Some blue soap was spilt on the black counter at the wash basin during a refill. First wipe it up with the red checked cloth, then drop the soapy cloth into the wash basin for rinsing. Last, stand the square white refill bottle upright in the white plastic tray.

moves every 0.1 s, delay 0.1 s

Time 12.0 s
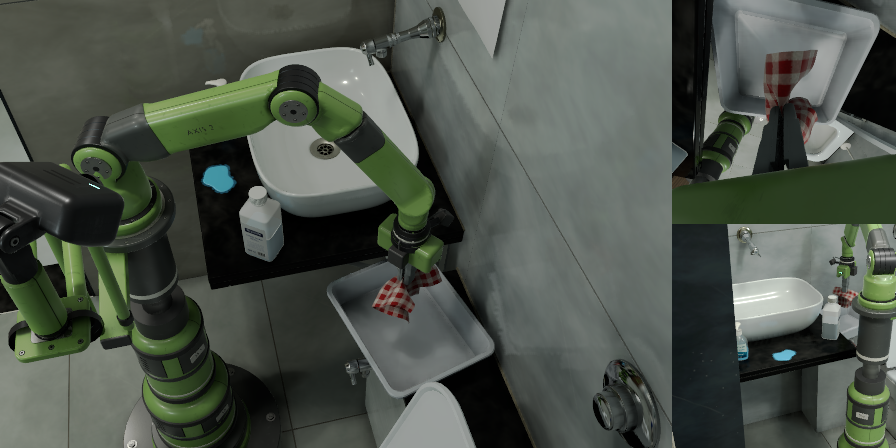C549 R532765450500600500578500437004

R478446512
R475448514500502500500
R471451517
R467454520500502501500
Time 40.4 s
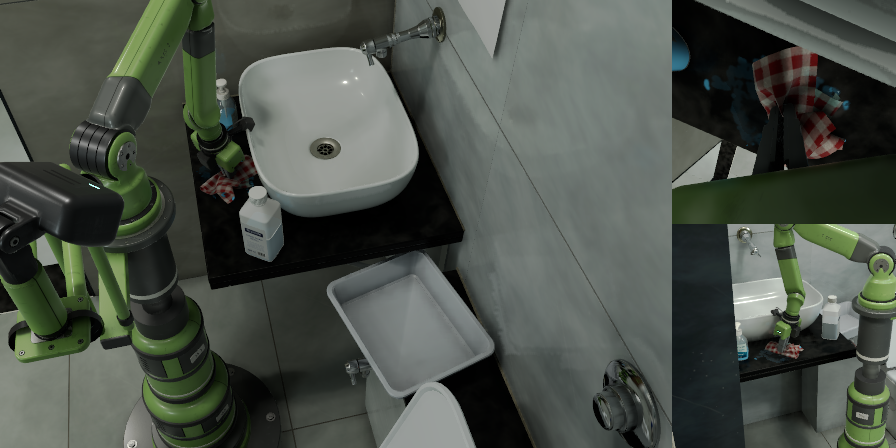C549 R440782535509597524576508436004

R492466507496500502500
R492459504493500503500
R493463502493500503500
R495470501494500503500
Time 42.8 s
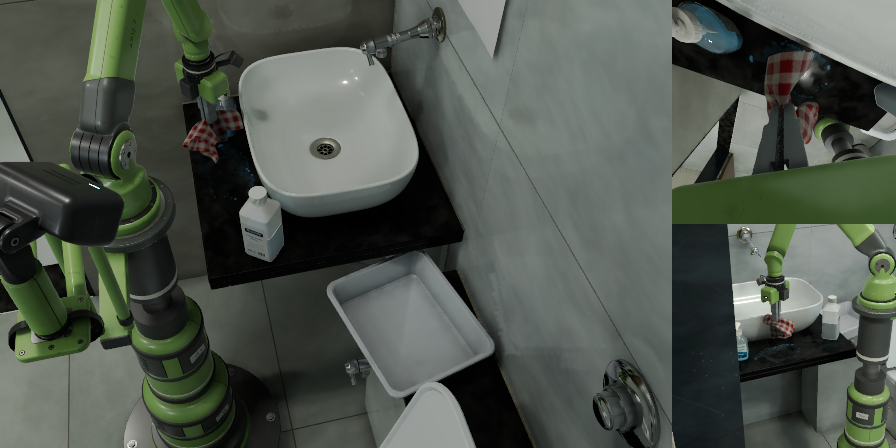C549 R433746538500600500576500435004

hold
hold
hold
hold
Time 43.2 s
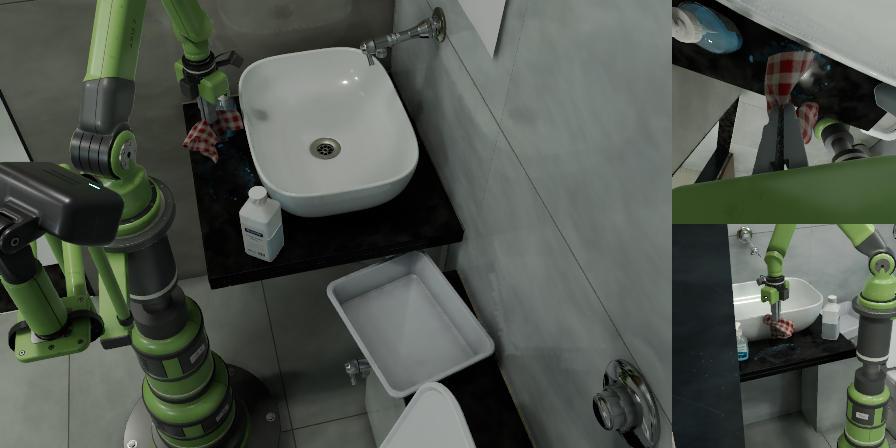C549 R433746538500600500576500435004

hold
hold
hold
hold
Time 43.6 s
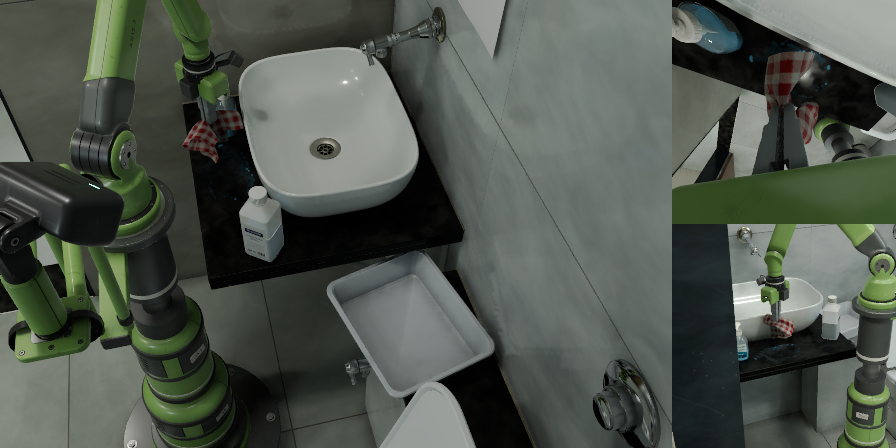C549 R433746538500600500576500435004

hold
hold
hold
hold
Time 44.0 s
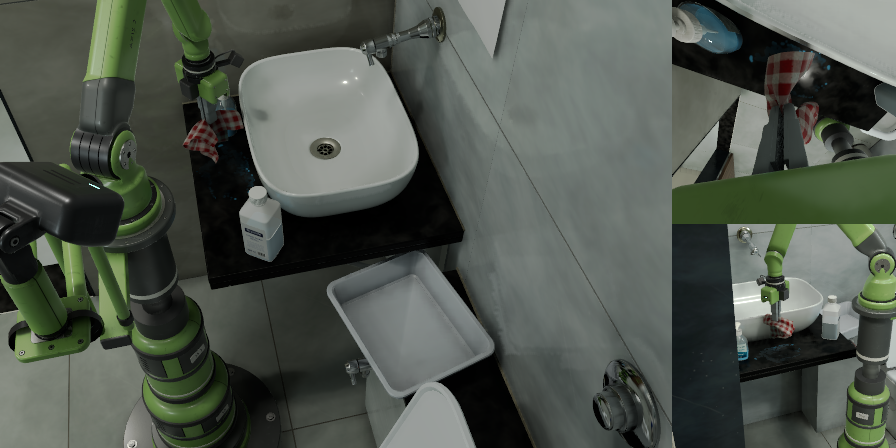C549 R433746538500600500576500435004

hold
hold
hold
hold
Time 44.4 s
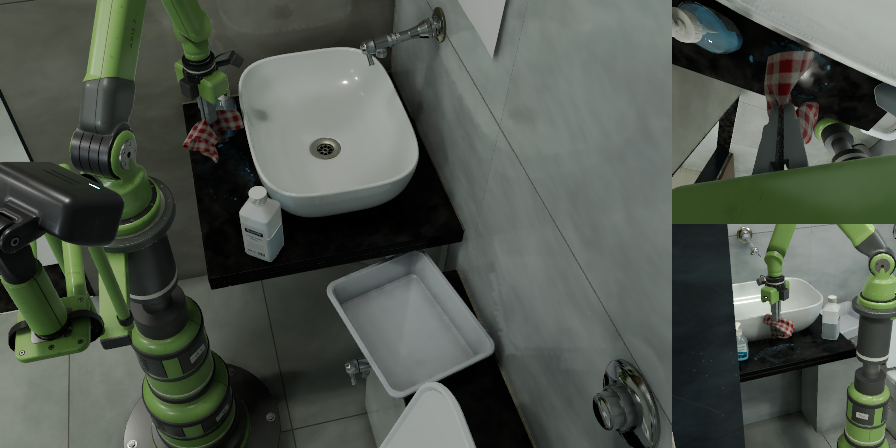C549 R433746538500600500576500435004

hold
hold
hold
R502489500
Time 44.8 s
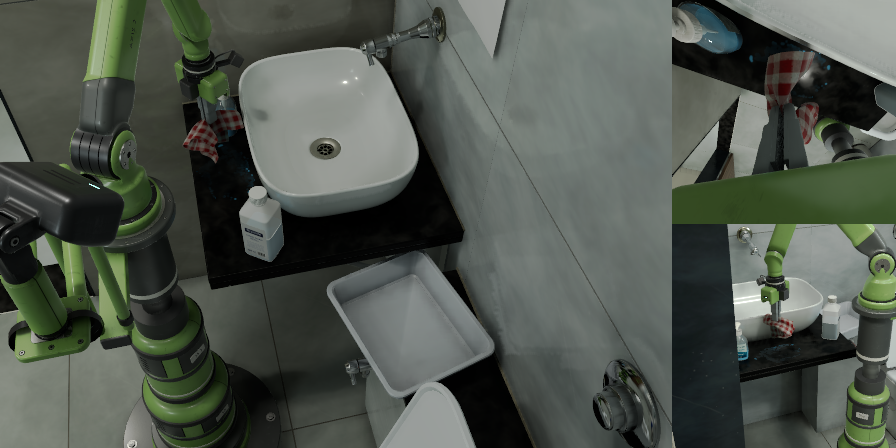C549 R433746538500600500576500435004

R506476499
R515463500501501500500
R524459500502503499500
R536463501503506498500
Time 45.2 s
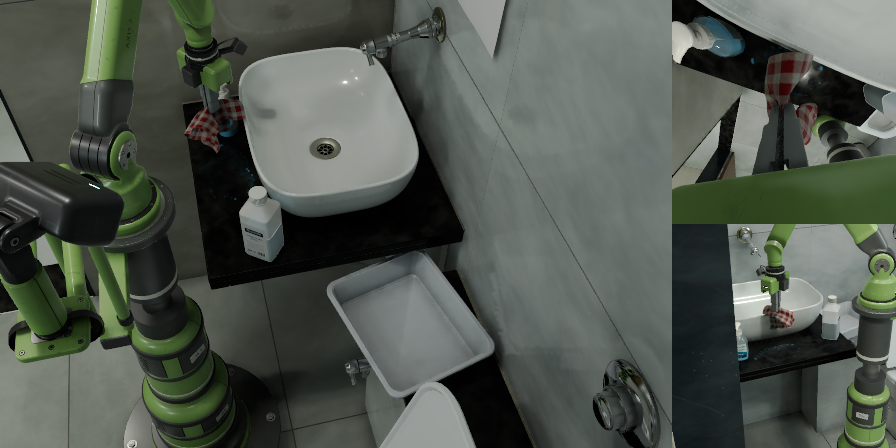C549 R437736538500600501575501434004

R545473502503508498500
R553485503504509497500
R555494504504510496500
R556502504504511496500
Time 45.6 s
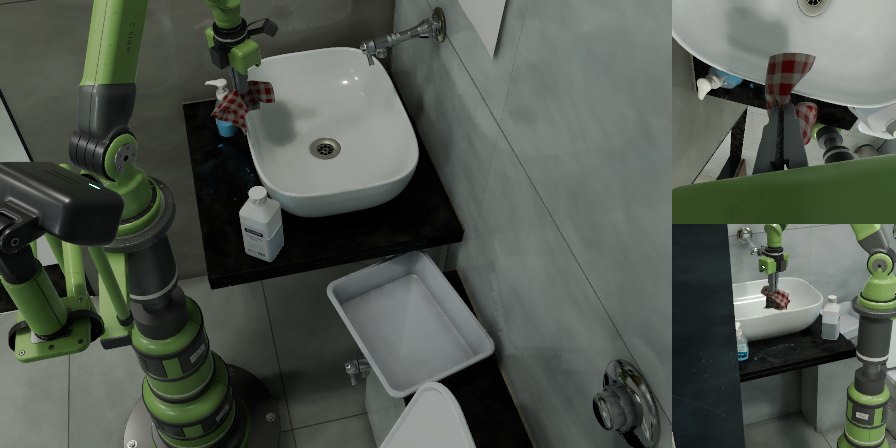C549 R455727539503600506568502427004

R555508504504511496500
R552518504505510496500
R547527504505509496500
R539538503504508497500
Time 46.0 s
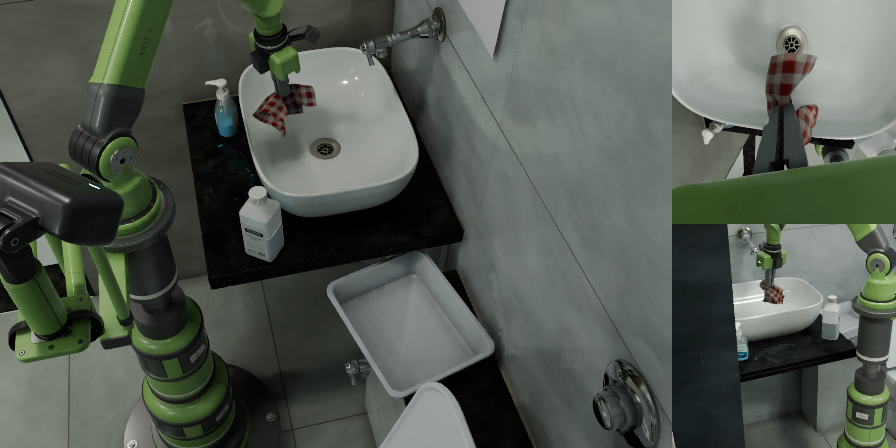C549 R476731540509599511557504418004

R532545503503507497500
R525548503502506498500
R520545503502505498500
R514536502502504499500
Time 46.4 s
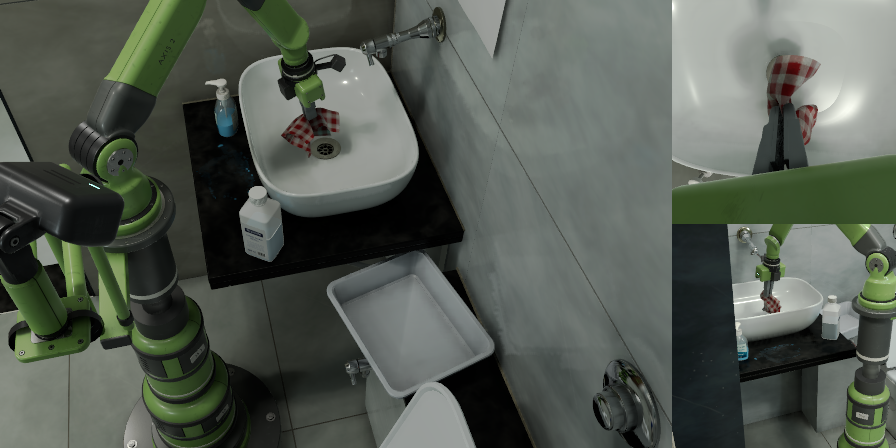C549 R488748541513598513549505413004

R509524501502503499540
R505509501501501499540
R502499500500500499540
R500496500500500500540
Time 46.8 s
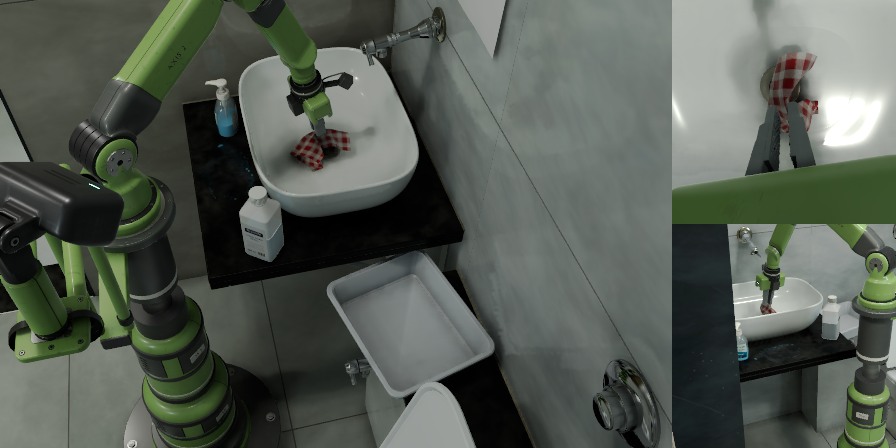C549 R491756542515598515547506412018

R499498500500500500532
hold
hold
hold
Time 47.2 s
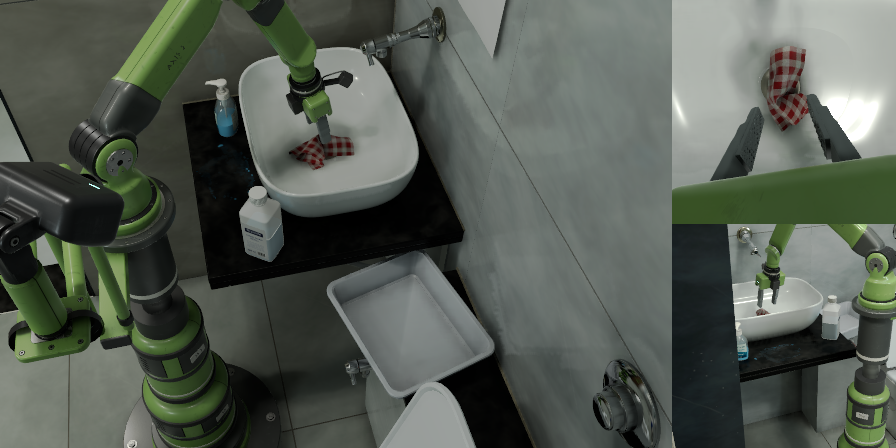C549 R491755542515598515547506412057

hold
hold
R498490496499498500508
R496478491499496501522
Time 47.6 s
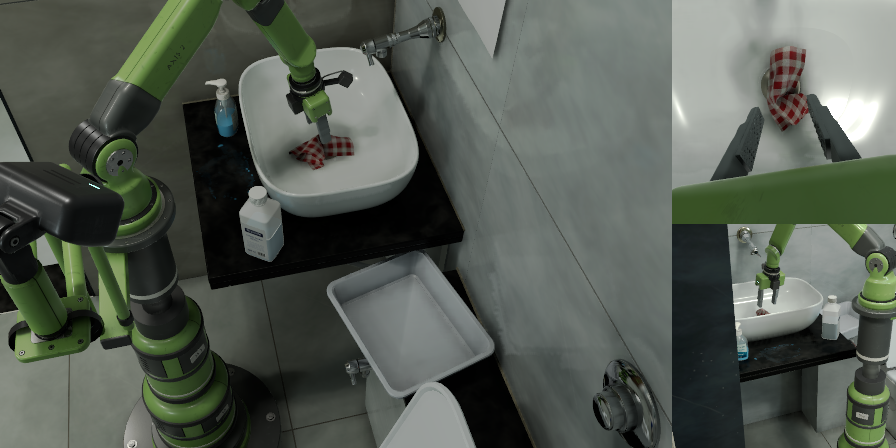C549 R491755542515598515547506412057

R493464486498494501500
R490456481498492501530
R487453475497490501500
R484457468496488502511
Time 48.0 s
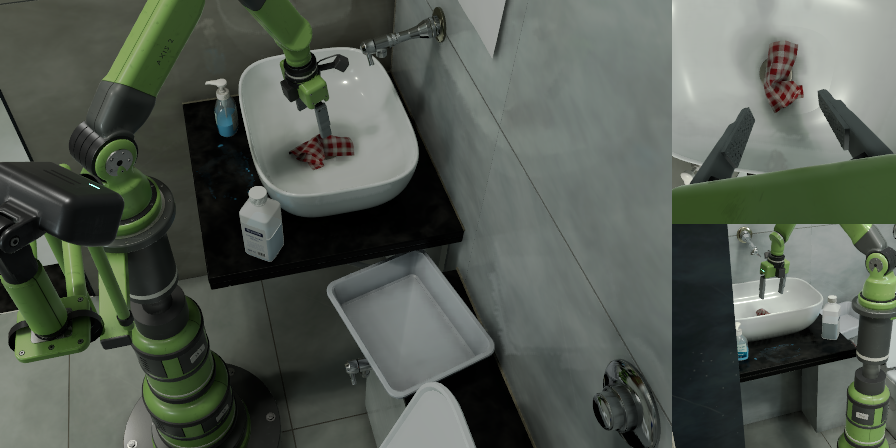C549 R488741536513598514555505416090

R482466461496486502500
R480474455496485503500
R478484450495484503500
R478490448495484502500
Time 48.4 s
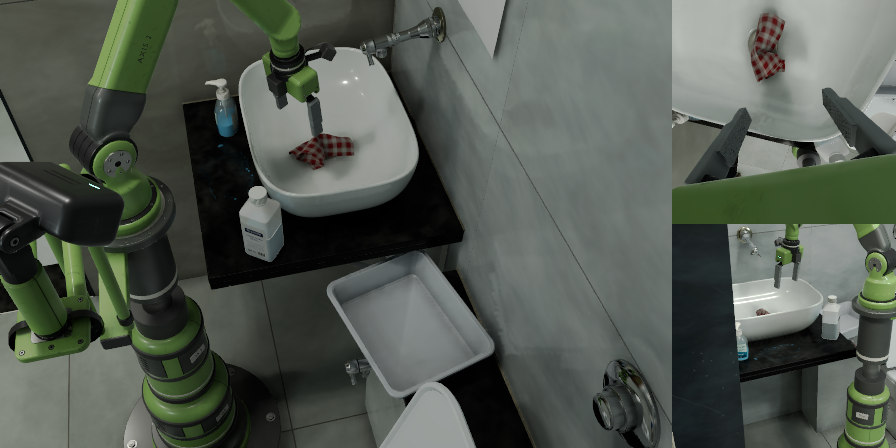C549 R481728520508599511569503428097

R478495446495484502500
R478497446495485502500
R478497446495485503500
R478499447495485502500
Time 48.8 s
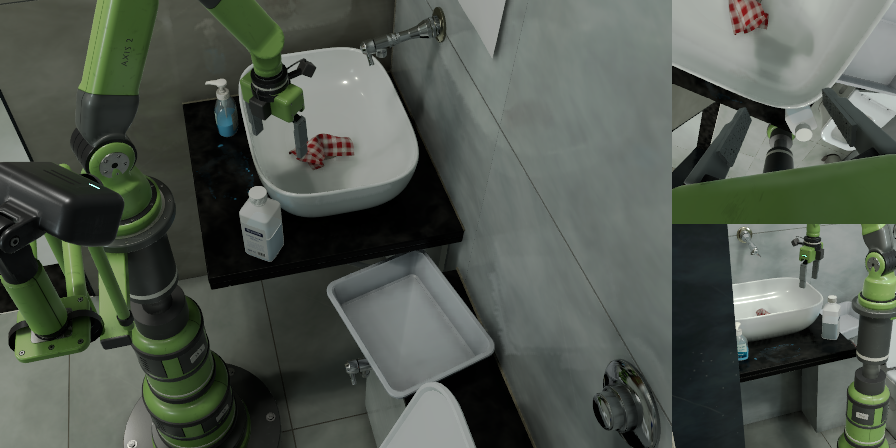C549 R472726500503600506583501444097

R481508453495486502500
R484518462496488502500
R491523476497493501500
R496520489
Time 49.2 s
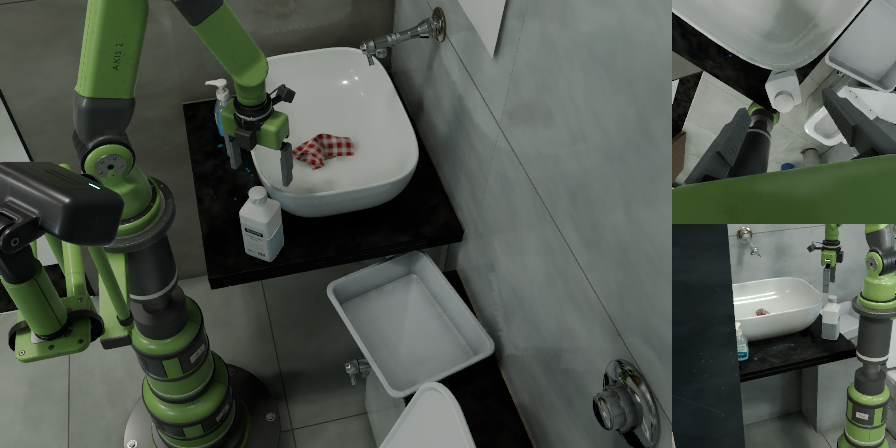C549 R465729483500600501591500459097

R499512498
R500505500
R500501500
hold
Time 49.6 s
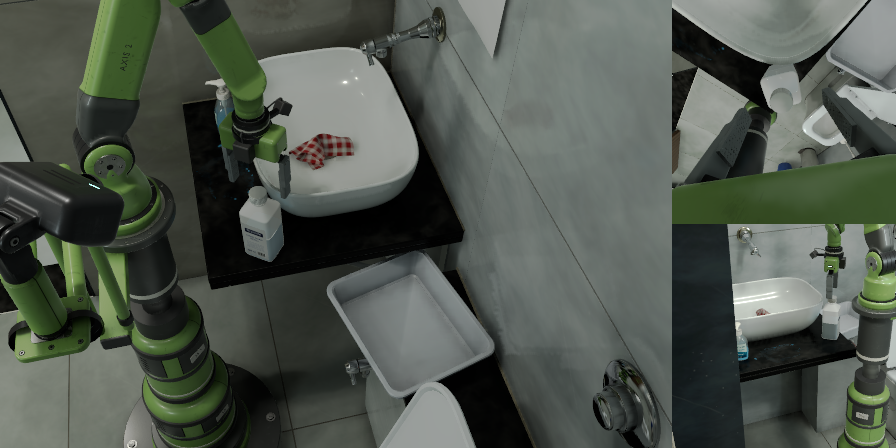C549 R465734481500600500592500460097

hold
R500510500
R499521500500500500496
R498534501500501501500
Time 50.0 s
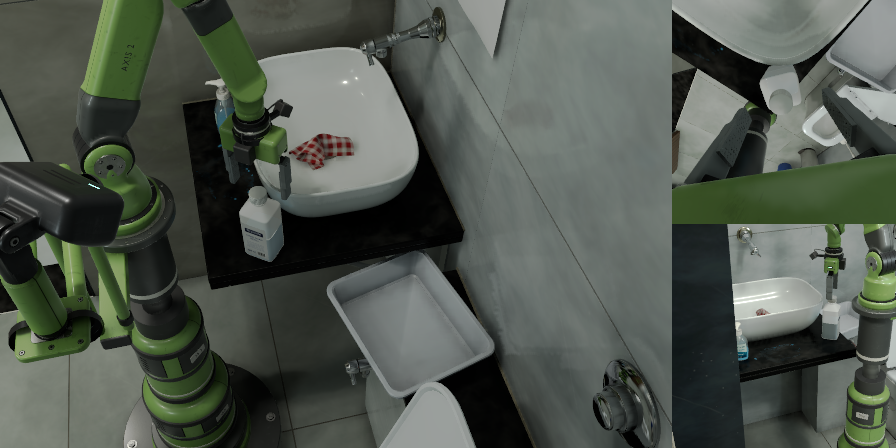C549 R465736481500600500592500460097

R498540501500501500495
R497543501500502500500
R497541501
R498532501
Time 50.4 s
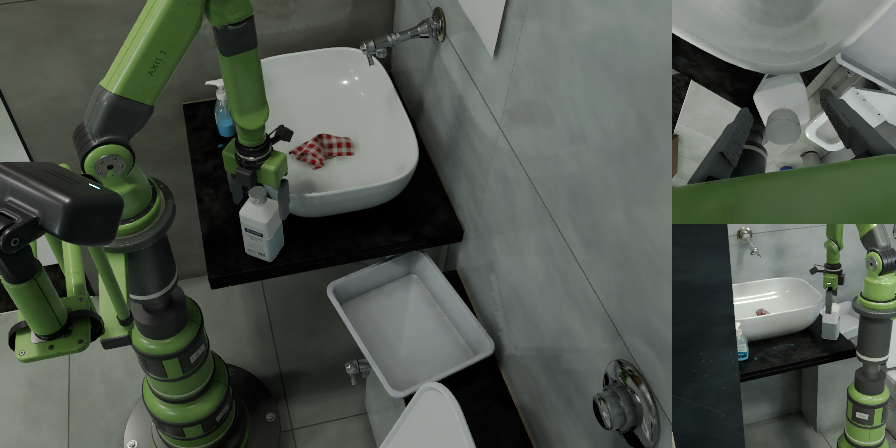C549 R464752482500600500591500458090

R499522501500501500500
R499511500
R500504500
hold
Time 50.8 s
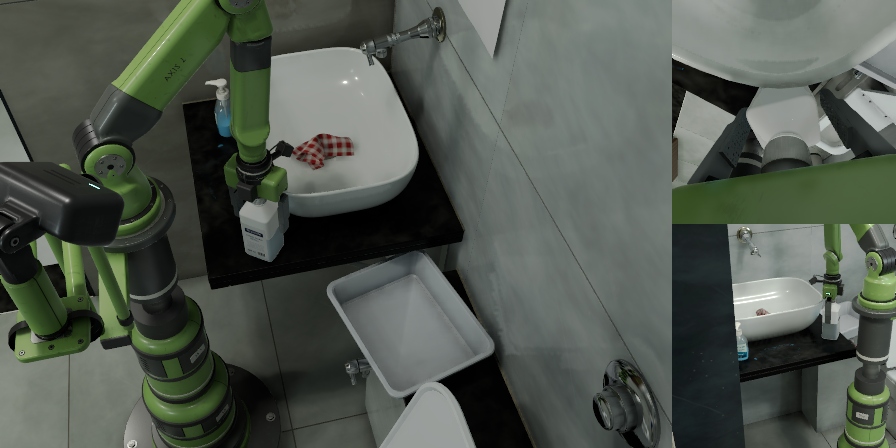C549 R463759482500600500591500457090

R500500500500500500468
hold
hold
hold
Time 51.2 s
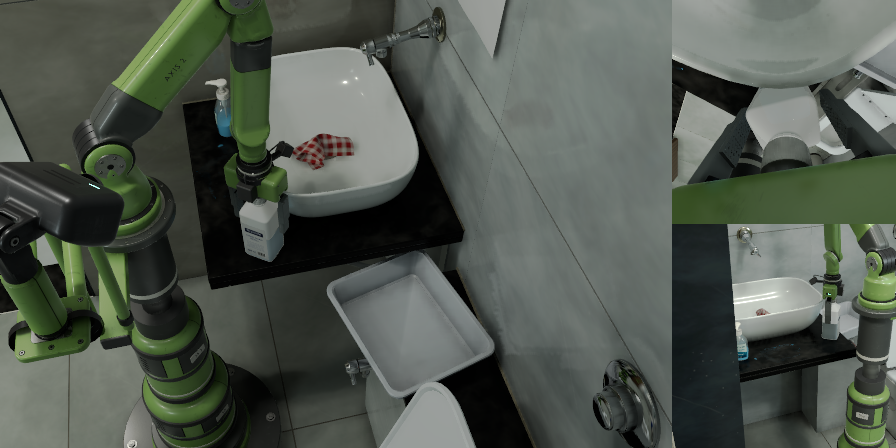C549 R463760482500600500590500457086

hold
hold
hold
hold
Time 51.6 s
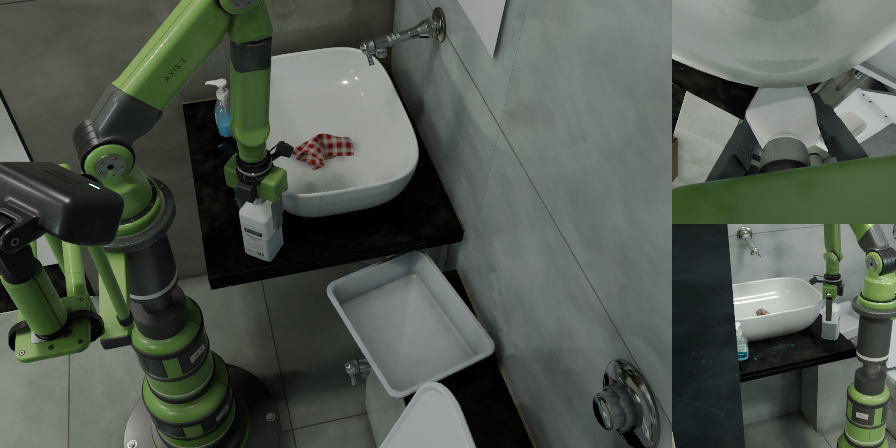C549 R463760482500600500590500457064

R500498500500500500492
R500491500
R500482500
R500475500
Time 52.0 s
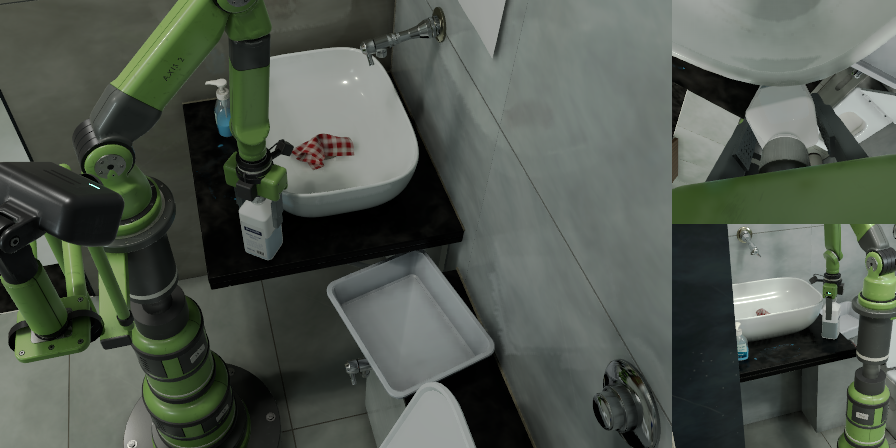C549 R463758482500600500590500457063

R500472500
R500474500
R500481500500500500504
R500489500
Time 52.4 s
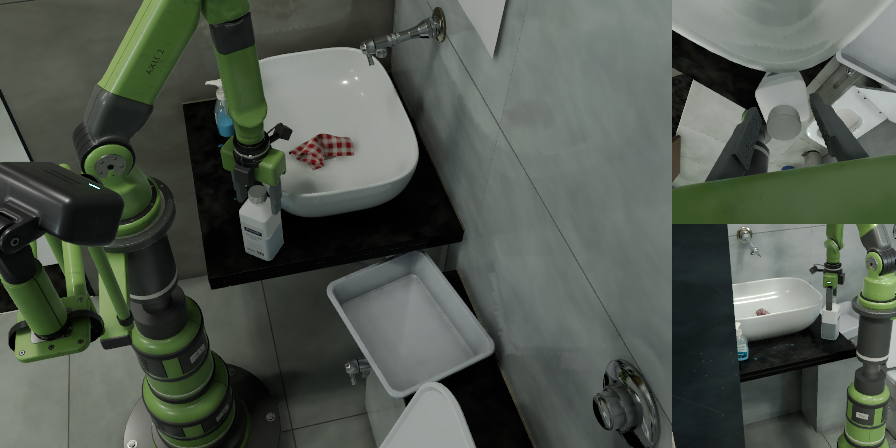C549 R463747482500600500590500457064

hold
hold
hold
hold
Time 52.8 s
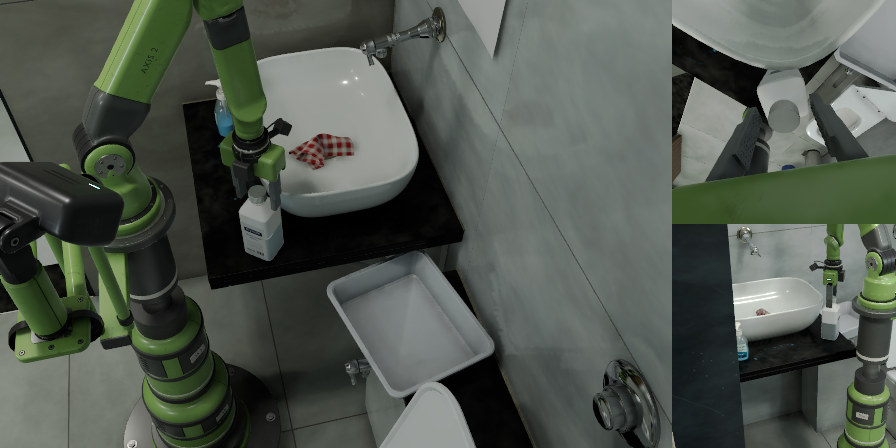C549 R463746482500600500590500457064

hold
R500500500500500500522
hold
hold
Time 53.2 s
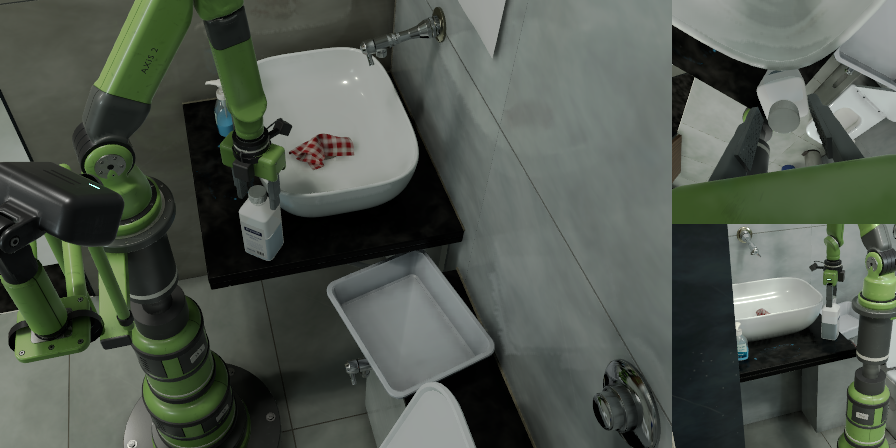C549 R463746482500600500590500457064

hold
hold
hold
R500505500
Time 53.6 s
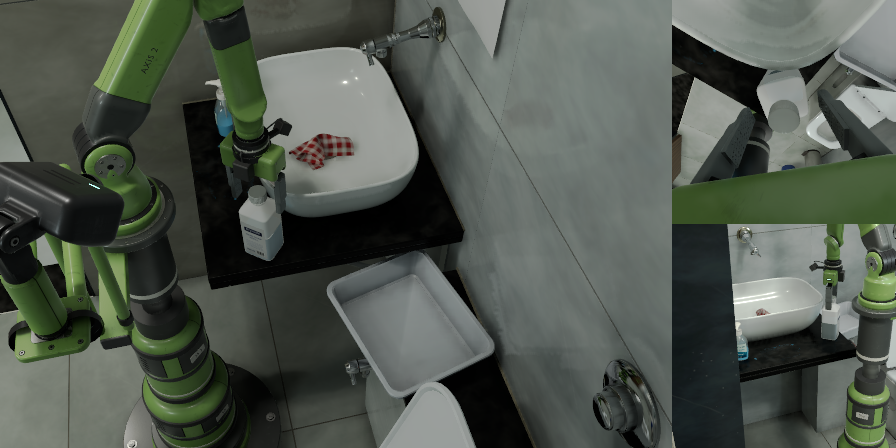C549 R463746482500600500590500457085

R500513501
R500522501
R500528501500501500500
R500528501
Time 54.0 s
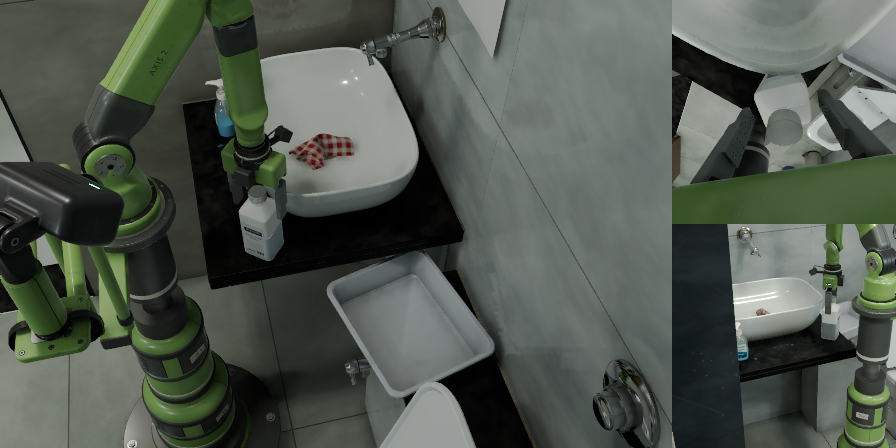C549 R463752482500600500590500457085

R500523501
R500514501
hold
hold
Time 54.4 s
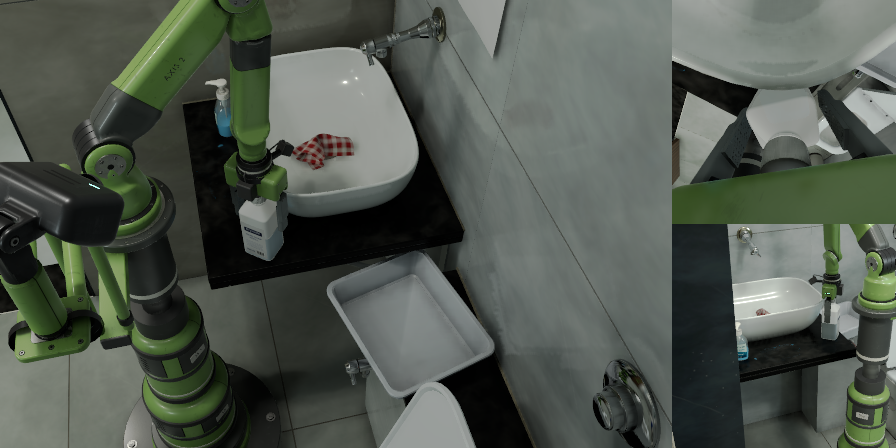C549 R463759482500600500590500457085

hold
R500500500500501500473
hold
hold
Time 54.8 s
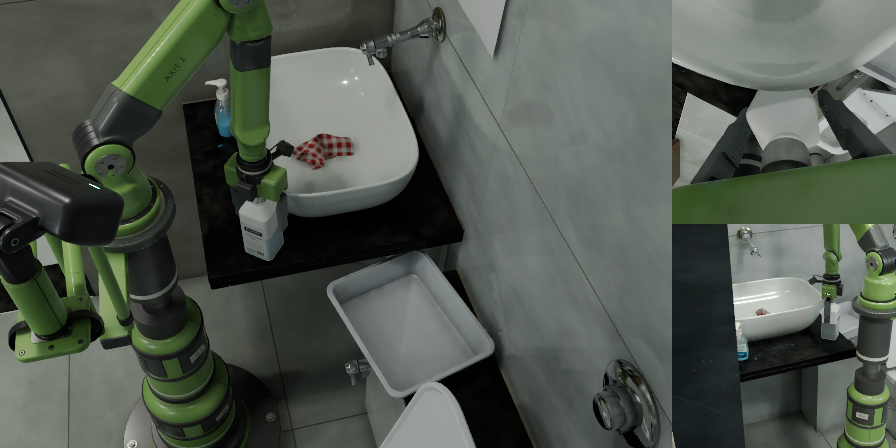C549 R463760482500600500590500456085

hold
hold
hold
hold
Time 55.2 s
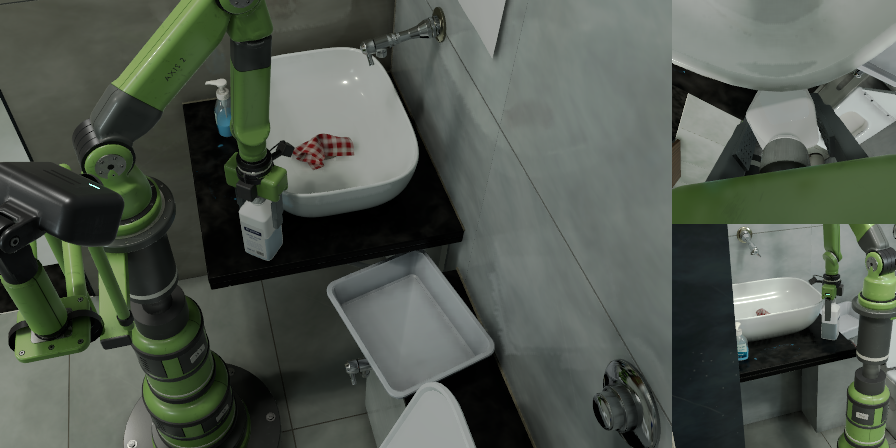C549 R463760482500600500590500456063

hold
R500495500500500500493
R500487500
R500478500
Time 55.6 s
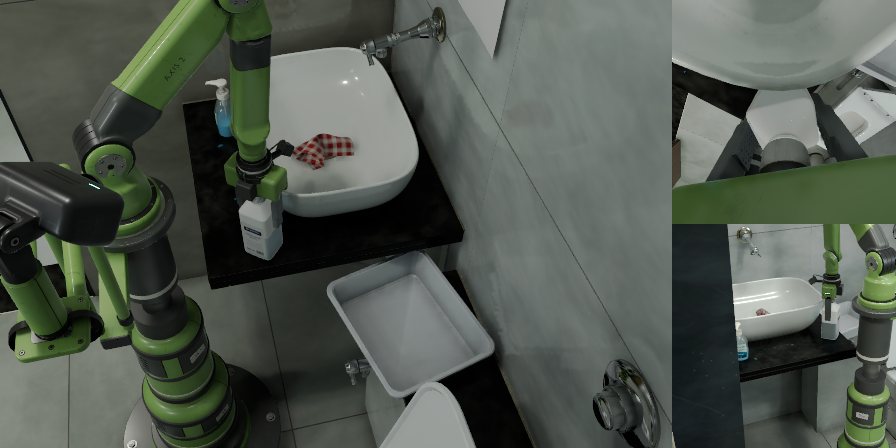C549 R463759482500600500590500456063

R500473500
R500472500
R500475500
R500483500
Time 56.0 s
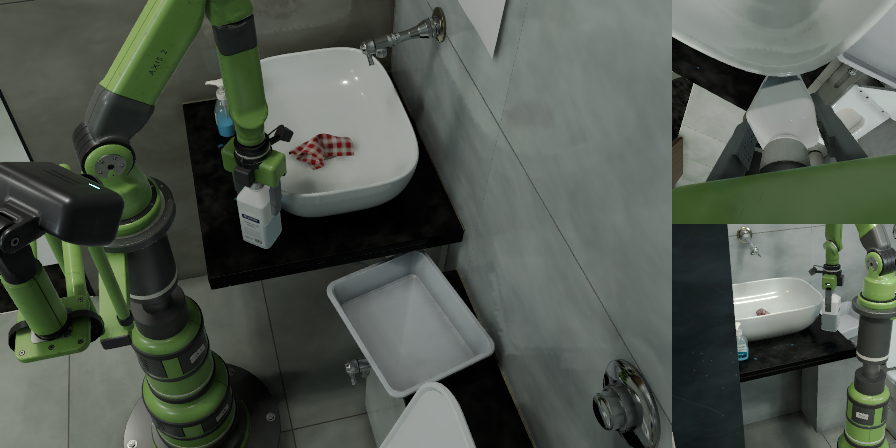C549 R463749482500600500590500456063

R500492500
hold
hold
R506499488
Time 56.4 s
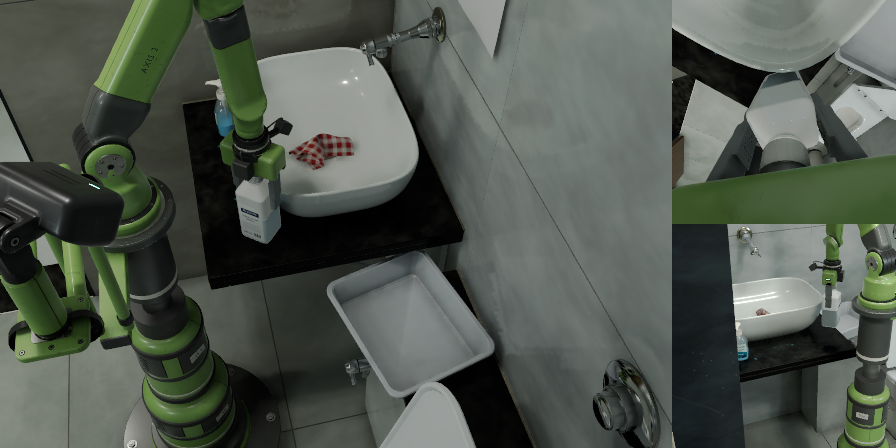C549 R463746482500600500590500456063

R513498475
R522497460
R528497452
R535499448500502500500
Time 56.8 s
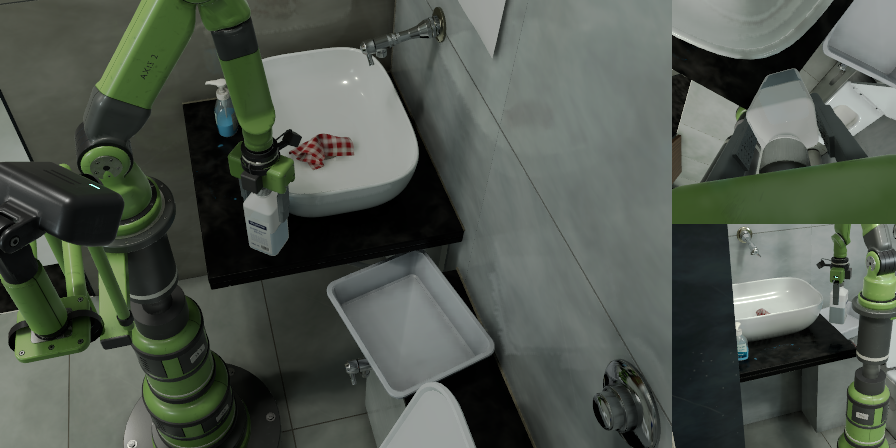C549 R469745472500600500590501456063

R539502451500505500500
R546506460499509499500
R553509470499512499500
R558513481499516499500
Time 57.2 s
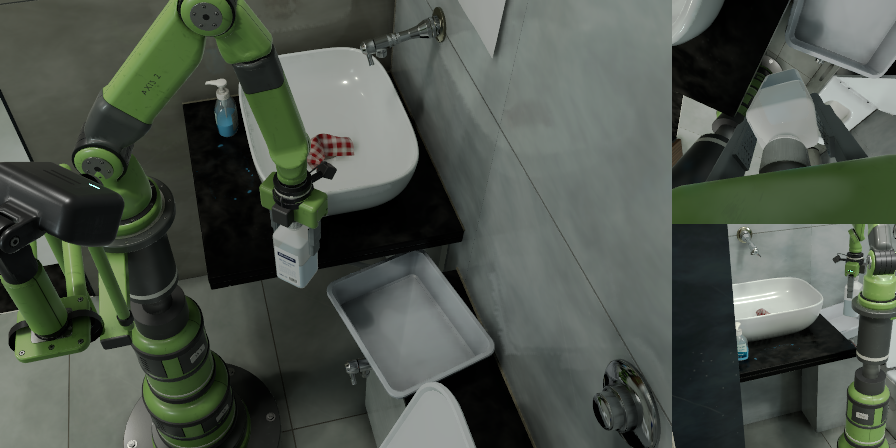C549 R485747455500600500586501449063

R561515489500519500500
R561517495500521499500
R560518496500521499500
R558522497500520499500
